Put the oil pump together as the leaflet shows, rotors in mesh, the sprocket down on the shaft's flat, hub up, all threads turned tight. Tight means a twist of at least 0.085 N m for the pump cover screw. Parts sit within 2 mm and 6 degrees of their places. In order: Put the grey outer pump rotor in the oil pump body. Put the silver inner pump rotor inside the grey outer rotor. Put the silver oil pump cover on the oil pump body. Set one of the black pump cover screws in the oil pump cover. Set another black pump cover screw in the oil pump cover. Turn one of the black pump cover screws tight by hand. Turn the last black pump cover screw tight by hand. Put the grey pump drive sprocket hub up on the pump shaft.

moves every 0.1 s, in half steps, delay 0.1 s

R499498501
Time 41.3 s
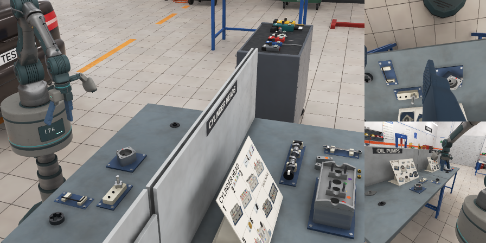C527 R368703659500600500571500570090e321589724

E511509
E536531
E567557
E590577
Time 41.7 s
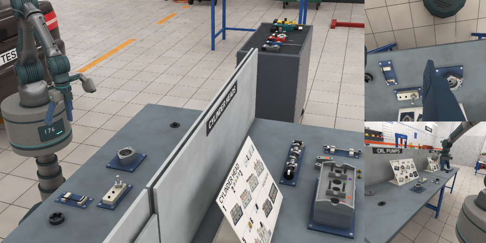C527 R368703659500600500571500570090e321589724

E594580
E575564
hold
hold
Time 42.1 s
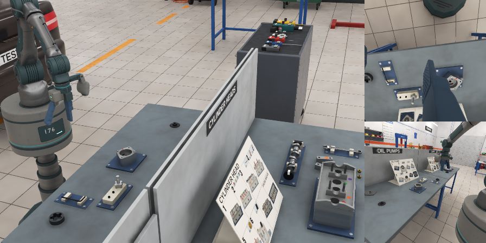C527 R368703659500600500571500570090e321589724

hold
hold
hold
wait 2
B502500500
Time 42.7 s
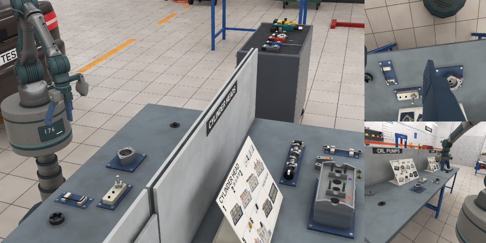C527 R368703659500600500571500570090e321589724

B509500500
B520500500
B531500500
R503500500 B540500499
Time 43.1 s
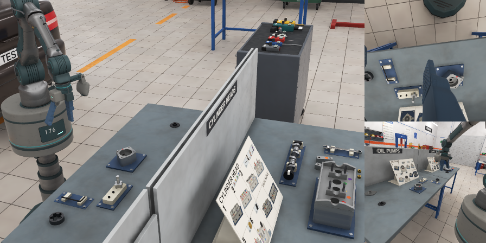C527 R372703655500600500571500570090e326589718

B548501499
B555501500
B561501500
B563500499
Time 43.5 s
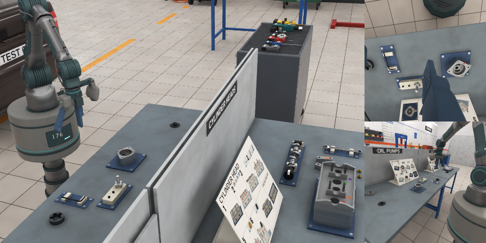C527 R388703640500600500571500570090e342589702

B564500499
B562500500
B559501500
B554501499
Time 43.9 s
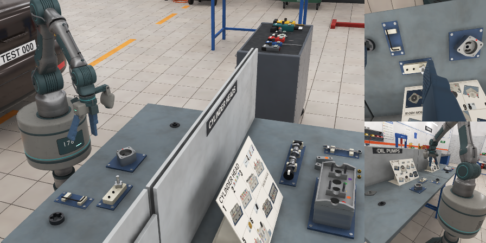C527 R406703620500600500571500570090e361589683

B546500499
B537500500
B527500500
B517500500
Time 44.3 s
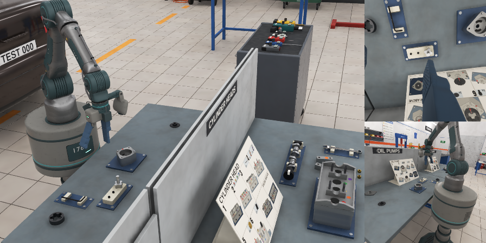C527 R419703607500600500571500570090e372589672

hold
hold
hold
hold
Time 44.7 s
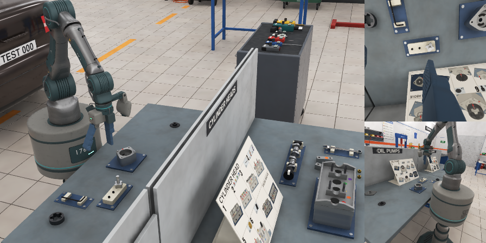C527 R421703605500600500571500570090e373589671

hold
hold
hold
hold
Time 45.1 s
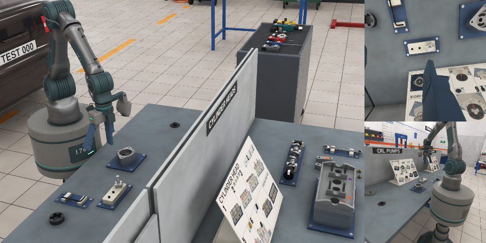C527 R421703605500600500571500570090e374589670

R499504501e503510497
R499520501e503524497
R500536503e504538496
R500542503e504544496
R499536501e501544499
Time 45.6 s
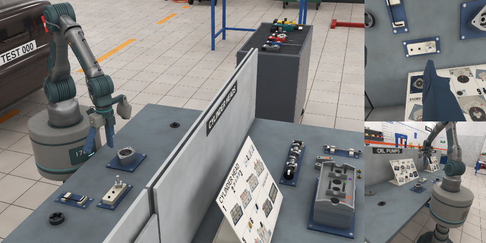C527 R421709605500600500571500570090e374596670

R499522501e501532499
hold
R500498503
hold
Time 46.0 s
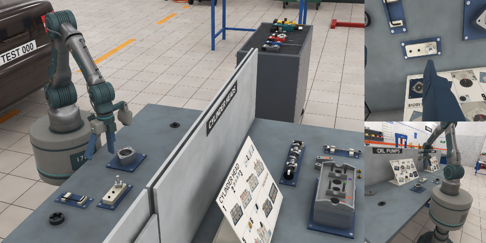C527 R421713605500600500571500570090e373599670

hold
hold
R487506496501490499475
R473516488501478499500
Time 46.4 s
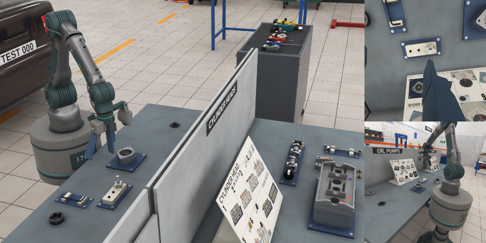C527 R421713605500600500571500571090e373599670

R454530475503470497500
R436544466503464497500
R425552459503462498500
R422554458503462498500
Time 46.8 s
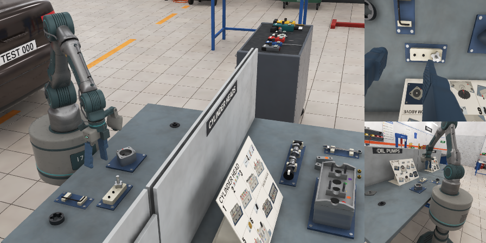C527 R410721598502600503552496585065e371602662

R421554457502462499500
R420554458503462501500
R420554458503462501500
R420554458502462499500
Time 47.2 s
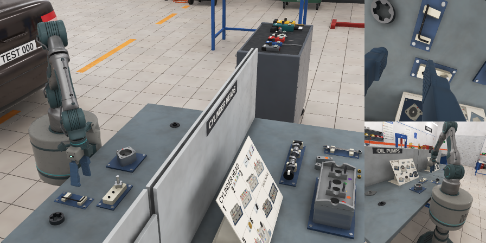C527 R393734589502600507525493596065e367608650

R420554457502464500500
R423552457504464501500
R428548462504462502500
R437542467502462502500
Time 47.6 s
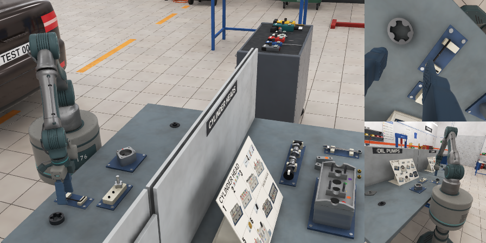C527 R376746579501599511498489599065e361617638

R455530479500468502500
R473516489500474502500
R489504496500484502500
R496500499
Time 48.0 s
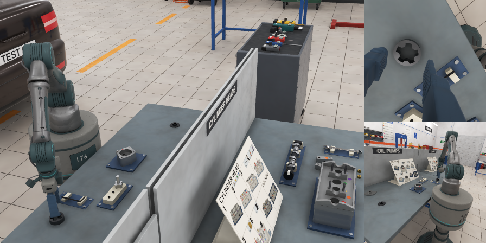C527 R368752574498599512476488596065e359621633

hold
hold
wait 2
R501494504
hold
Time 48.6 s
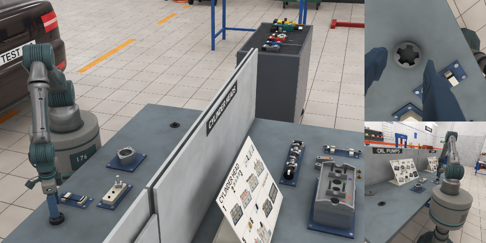C527 R368752574497599512475488596065e359621633

hold
hold
R500504502
R500512500
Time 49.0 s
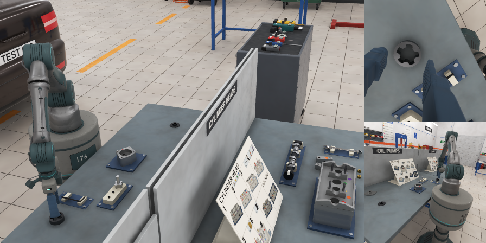C527 R368752574497599512475488596065e359621633

R499522498
R499528496
R499528498
R500524500
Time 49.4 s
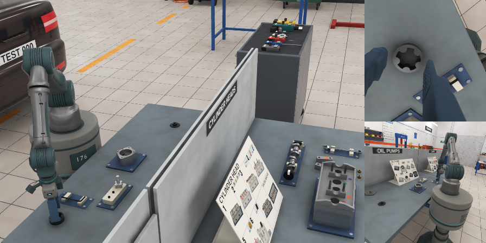C527 R368758573497599512475488596065e359625630

R500514500500500500500
R500508500
hold
hold
